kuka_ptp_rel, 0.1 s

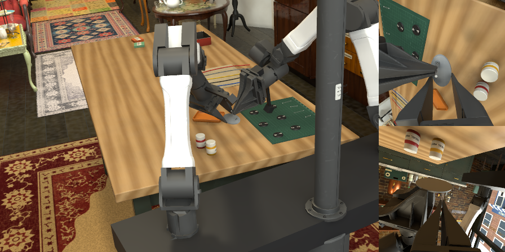R joints 19 20 115 12 20 -65, 394 -33 926, -13 95 -28, -97 -18 -16, 2. L joints 31 31 89 34 71 53, 422 -19 905, 20 -49 -85, -26 81 -53, 33. Camera -771 611 1526, 83 -35 -43, -43 -90 -9

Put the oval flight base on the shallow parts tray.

R: PTP_REL {A1 -0.04, A2 -0.01, A3 0.43, A4 -1.01, A5 -0.47, A6 0.61}
R: GRIP(0.0)
L: PTP_REL {A1 -0.08, A2 0.00, A3 0.00, A4 0.23, A5 -0.18, A6 0.00}
L: GRIP(28.0)
